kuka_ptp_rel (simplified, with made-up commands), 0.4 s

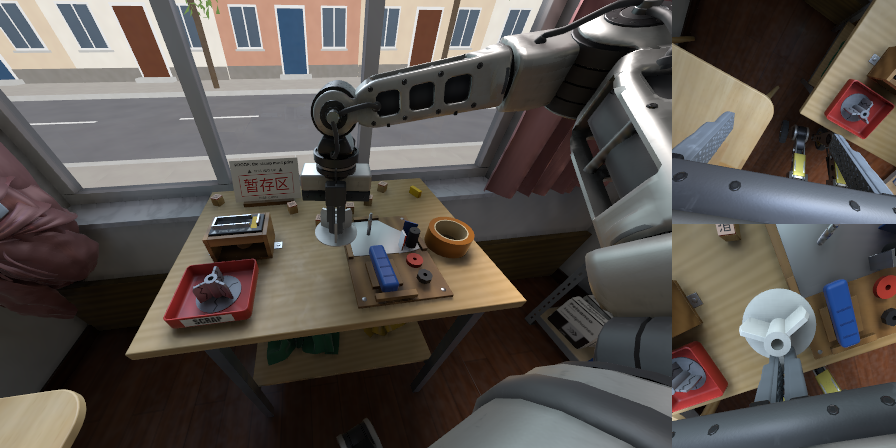R joints 120 42 -117 108 -71 78 85, 419 -176 142, 0 0 -100, -44 -90 0, 4. L joints 131 46 -119 80 117 -97 29, 480 302 272, 0 0 -100, 0 -100 0, 110. Torso joints 343. Base. Head -25 40. Camera 117 -36 426, 70 -32 -64, -42 -91 0

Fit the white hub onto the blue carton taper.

R: PTP_REL {A1 -0.58, A2 8.93, A3 -2.16, A4 -8.74, A5 -2.35, A6 3.79, A7 -22.49}
R: GRIP(0.0)
L: PTP_REL {A1 0.00, A2 0.00, A3 0.00, A4 -0.05, A5 0.01, A6 -0.02, A7 -0.04}
